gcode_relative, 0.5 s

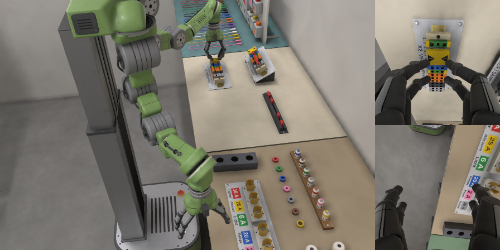R 220 -561 142, 0 0 -100, 98 22 0, 126, tips 18 -74 147, 18 74 147, -18 74 147, -18 -74 147. L 410 485 90, 0 -20 -98, 100 0 0, 28, tips 19 22 147, 18 -22 147, -18 -21 147, -18 22 147. Base. Camera 190 -1174 1057, 2 76 -65, 99 -8 -7

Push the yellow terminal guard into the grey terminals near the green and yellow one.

T2 G91 G1 X0.0 Y-0.2 Z-8.6 A0.0 B0.0 C0.0 S0.2
T2 M100 (thumb) 0.0 -12.5 -4.5
T2 M100 (index) 0.0 15.8 -6.6
T2 M100 (middle) 0.0 18.7 -6.7
T2 M100 (ring) 0.0 -19.9 -6.6
